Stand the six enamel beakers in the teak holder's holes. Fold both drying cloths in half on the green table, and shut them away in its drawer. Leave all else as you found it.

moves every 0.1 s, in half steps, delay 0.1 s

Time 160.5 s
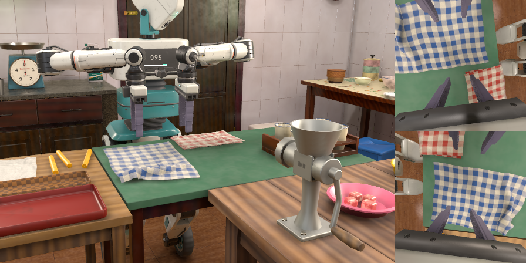C515 R446600597498600506534506406061e373540604 L488600612498600506466493594061e543533661

R466498433494502498500 L468502427491502498500
R477498454496502499500 L478500450
R486500472 L488500470496502499500
R494500485497500500500 L496500482
R496500492 L499500489
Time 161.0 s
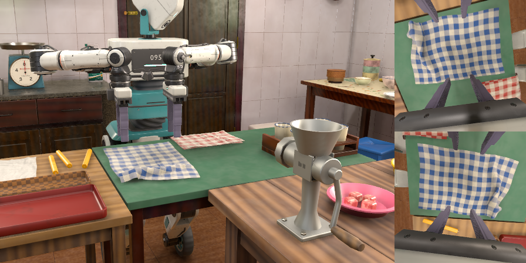C515 R438600580500600501533501406061e368539606 L480600596500600501467498594061e527534654

hold
hold
R500500500
hold
R500504500 L500504500
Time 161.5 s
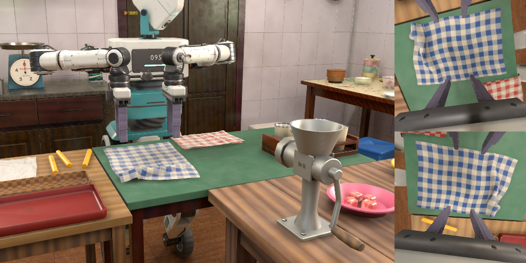C515 R438600579500600500533500406061e368539606 L480600594500600501467499595061e526534653

R501520498 L500522497
R500542497 L500542497498498499500
R499562494 L500560497e501520498
R499570494 L501568496
R501560496 L500560497
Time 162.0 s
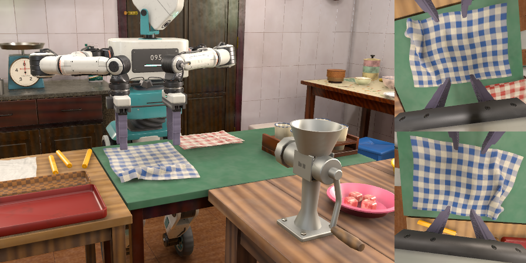C515 R438608579500600500533501406061e368543606 L480608594500600500466500594061e526537653

R501546498 L501548498500498500500
R501538498498498499500 L500538500
R500534500 L500532500
R500526500 L500524500
R500516500 L500516500
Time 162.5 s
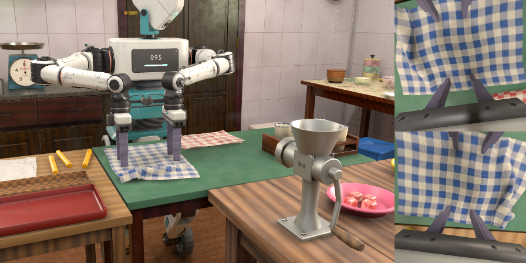C515 R438621578500600500534500406061e368548606 L480621593500600500466500594061e526544652

L500510500
hold
R500510500500500500495 L500510500500500500495
hold
hold
L501510498500500500495
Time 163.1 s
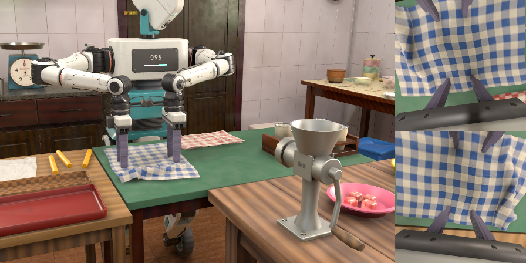C515 R438622578500600500534500406061e368549606 L480622593500600500466500594057e525545652

hold
R500510497500500500495 L501510498498500499495
hold
R500510497500500500495 L501510498500500500495
hold
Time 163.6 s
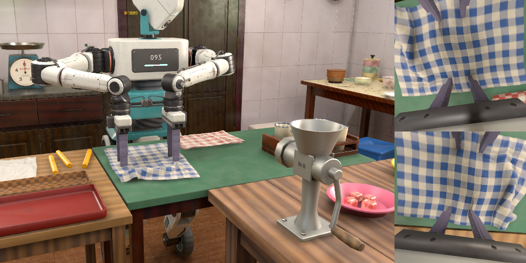C515 R438622578500600500534500406052e368549605 L480622593500600499466501594048e526545652

R500510500500500500495 L502510497500500500495
hold
R500510500500500500495 L501510498498500499495
hold
R498510499500500500495 L501510498500500500495
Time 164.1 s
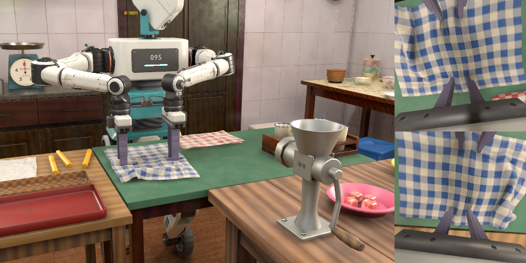C515 R438622578500600500534500406040e368549605 L480622593500600500466501594035e526545652

hold
R500510497500500500495 L502510497500500500495
hold
R500510497500500500495 L502510497498500499495
hold
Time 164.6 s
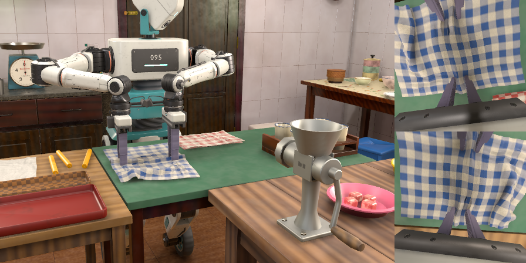C515 R438622578500600500534500406031e368549605 L480622594500600500466500594027e525545652

R498510499500500500495 L502510497500500500495
hold
R498510499500500500495 L502510497500500500495
hold
R500510497500500500495 L501510498500500500495
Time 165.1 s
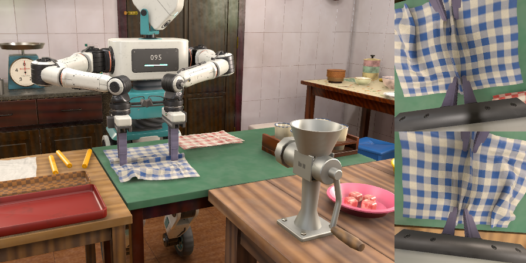C515 R438622578500600500534500406019e368549606 L480622593500600500466500594015e525545652

hold
R500510497500500500495 L503510500500500500497
hold
R500510497500500500497 L502510501501500498497
hold
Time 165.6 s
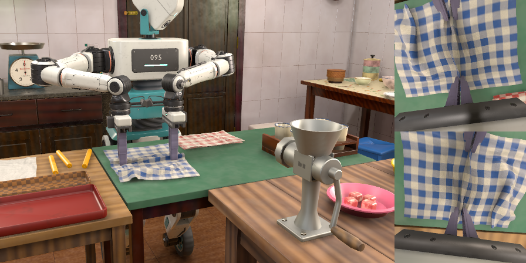C515 R438622578500600500534500406012e368549606 L480622593500600499466501594004e526545652

R500510497500500500497
hold
hold
L502510501500500500505
R500510497500500500497
